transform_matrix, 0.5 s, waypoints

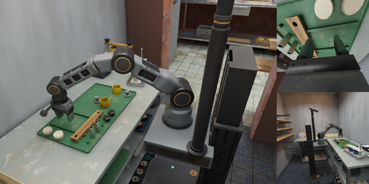R 598 203 898, 0 -1 -100, 100 -5 0, 60. Base. Camera -45 834 1575, 30 -78 -55, -94 -34 -2
matrix: 0.046 0.999 -0.002 0.598 0.999 -0.046 -0.010 0.203 -0.010 -0.002 -1.000 0.898; gripper: 0.060
base: 0.000 0.000 0.000

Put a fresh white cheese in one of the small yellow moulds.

matrix: 0.060 0.998 0.005 0.615 0.998 -0.060 -0.001 0.266 -0.001 0.005 -1.000 0.862
